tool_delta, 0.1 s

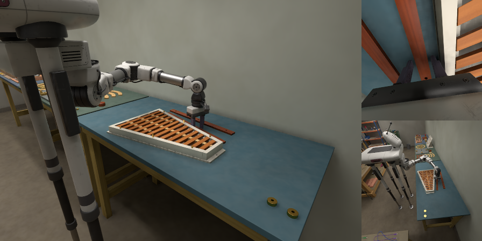R 84 453 977, 0 100 1, -81 1 -59, 45. Base. Camera 468, 0 39 92, 100 1 0

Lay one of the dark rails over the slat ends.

R500500500500500500460 B500500500
